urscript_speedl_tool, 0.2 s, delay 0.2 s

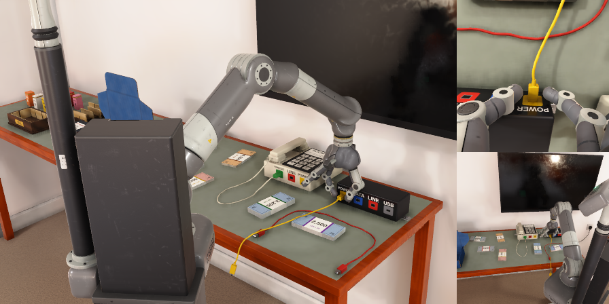R 318 856 1607, 0 100 1, -73 -1 68, 30, tips 0 -28 176, 30 122 159, 0 26 178, -30 122 159. Base. Camera 905, -2 40 92, 100 5 0

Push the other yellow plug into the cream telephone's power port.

speedl(in_tool([0.001, -0.002, -0.019, 0.00, 0.00, 0.00]), a=5)
rq_move(204)
set_thumb([0.000, 0.000, 0.000])
set_index([0.000, 0.006, -0.006])
set_middle([0.000, 0.000, 0.000])
set_ring([0.000, 0.005, -0.002])
set_base([-0.002, 0.000, 0.00])
